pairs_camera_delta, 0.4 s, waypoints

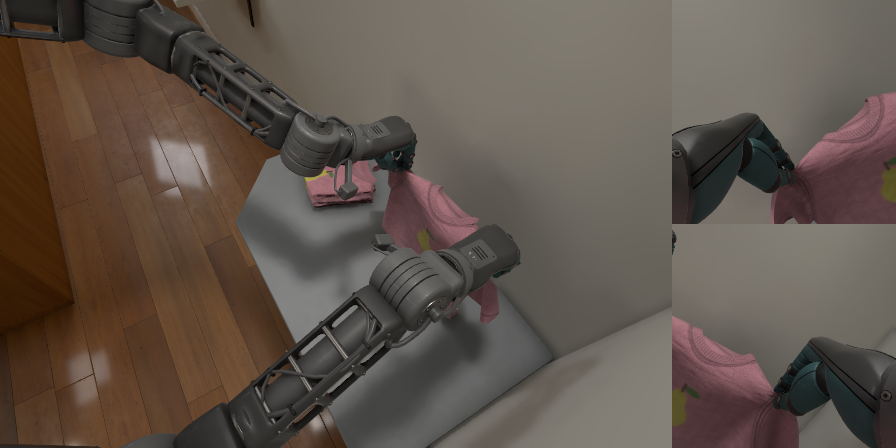R 234 56 611, 38 29 88, 78 -61 -14, 0, tips 14 36 125, 20 50 126, 4 52 126, -13 47 121. L 126 -112 714, 38 29 88, -78 61 14, 0, tips 14 -37 124, 21 -50 125, 4 -48 124, -12 -47 122. Base. Camera 816, 2 -53 -85

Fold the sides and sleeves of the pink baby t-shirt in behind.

R: position x=-31 y=+30 z=+14 rotation rx=+1.4 ry=+1.9 rz=-1.2 thumb thumb_x=+4 thumb_y=+34 thumb_z=-16 index index_x=-1 index_y=-20 index_z=-9 middle middle_x=+1 middle_y=-11 middle_z=-6 ring ring_x=+0 ring_y=+0 ring_z=+0 | L: position x=-32 y=+29 z=+14 rotation rx=+1.5 ry=+1.9 rz=-1.2 grip=+1 thumb thumb_x=+4 thumb_y=-32 thumb_z=-15 index index_x=-2 index_y=+20 index_z=-9 middle middle_x=+1 middle_y=+6 middle_z=-3 ring ring_x=+0 ring_y=+0 ring_z=+0
